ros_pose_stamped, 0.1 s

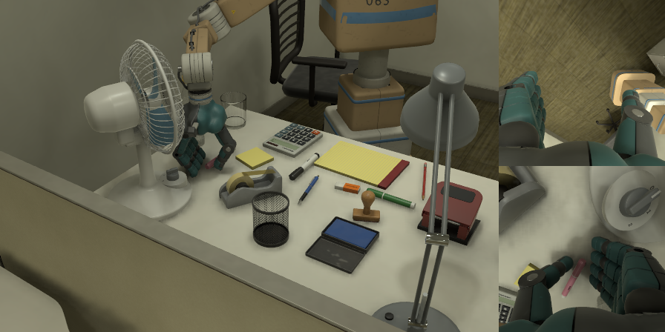R 426 -620 29, 0 2 -100, -35 -94 -2, 33, tips 0 -31 180, 43 28 183, 14 28 183, -14 28 183, -43 28 183. L 471 700 326, 0 0 -100, 0 -100 0, 156, tips 0 97 180, 43 -93 183, 14 -93 183, -14 -93 183, -43 -93 183. Camera 1710 -717 815, -84 14 -53, 18 98 -3
right_pose: {position: {x: 0.4258, y: -0.6203, z: 0.0294}, orientation: {x: -0.984, y: 0.179, z: 0.003, w: 0.010}}
right_gripper: {position: 0.0333}
right_thumb: {thumb_x: 0.0000, thumb_y: -0.0310, thumb_z: 0.1800}
right_index: {index_x: 0.0427, index_y: 0.0282, index_z: 0.1834}
right_middle: {middle_x: 0.0142, middle_y: 0.0282, middle_z: 0.1834}
right_ring: {ring_x: -0.0142, ring_y: 0.0282, ring_z: 0.1834}
right_little: {little_x: -0.0427, little_y: 0.0282, little_z: 0.1834}
left_pose: {position: {x: 0.4713, y: 0.6999, z: 0.3256}, orientation: {x: 1.000, y: -0.001, z: 0.001, w: 0.000}}
left_gripper: {position: 0.1564}
left_thumb: {thumb_x: 0.0000, thumb_y: 0.0966, thumb_z: 0.1802}
left_index: {index_x: 0.0427, index_y: -0.0934, index_z: 0.1834}
left_middle: {middle_x: 0.0142, middle_y: -0.0934, middle_z: 0.1834}
left_ring: {ring_x: -0.0142, ring_y: -0.0934, ring_z: 0.1834}
left_little: {little_x: -0.0427, little_y: -0.0934, little_z: 0.1834}

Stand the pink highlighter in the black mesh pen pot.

right_pose: {position: {x: 0.4262, y: -0.6193, z: 0.0288}, orientation: {x: -0.984, y: 0.179, z: 0.003, w: 0.011}}
right_gripper: {position: 0.0337}
right_thumb: {thumb_x: 0.0000, thumb_y: -0.0311, thumb_z: 0.1802}
right_index: {index_x: 0.0427, index_y: 0.0280, index_z: 0.1830}
right_middle: {middle_x: 0.0142, middle_y: 0.0280, middle_z: 0.1830}
right_ring: {ring_x: -0.0142, ring_y: 0.0280, ring_z: 0.1830}
right_little: {little_x: -0.0427, little_y: 0.0280, little_z: 0.1830}
left_pose: {position: {x: 0.4714, y: 0.6998, z: 0.3257}, orientation: {x: 1.000, y: -0.001, z: 0.001, w: 0.001}}
